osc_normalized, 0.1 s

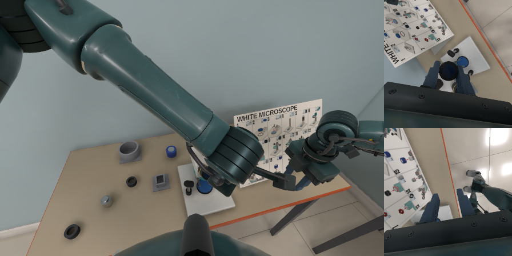R 371 -297 184, 0 1 -100, -96 -27 0, 37. L 343 -99 269, 45 -24 -86, -66 55 -50, 33. Base. Camera 113 2 614, 75 2 -66, 2 -100 0

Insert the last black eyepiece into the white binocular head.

[0.000, 0.000, 0.000, 0.000, 0.000, 0.000, 0.33, 0.013, 0.000, -0.009, 0.000, 0.000, 0.000, 1.00, 0.000, 0.000, 0.000]
